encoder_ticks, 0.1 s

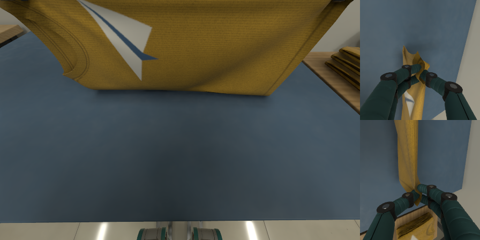R joints 76 77 -59 140 66 -83 82, 408 -213 206, 49 1 -87, 87 0 49, 0, tips 0 -9 145, 12 3 147, -12 4 146. L joints 85 81 -71 140 -114 78 84, 409 222 205, 49 1 -87, 87 1 49, 0, tips 0 8 145, 12 -5 146, -12 -6 146. Torso joints 483. Base. Head 0 55. Camera 180 0 228, 57 0 -82, 0 -100 0
2907,2929,1376,3640,2801,1099,2976,0,0,-9,145,12,3,147,-12,4,146,3013,2967,1241,3643,754,2939,3002,0,0,8,145,12,-5,146,-12,-6,146,483,0,0,2048,2048,2674

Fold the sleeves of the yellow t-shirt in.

2892,2927,1369,3652,2794,1099,2986,0,0,21,127,12,-21,133,-12,-18,133,2998,2966,1235,3655,747,2939,3012,0,0,-21,127,12,17,134,-12,17,134,483,0,0,2048,2048,2673
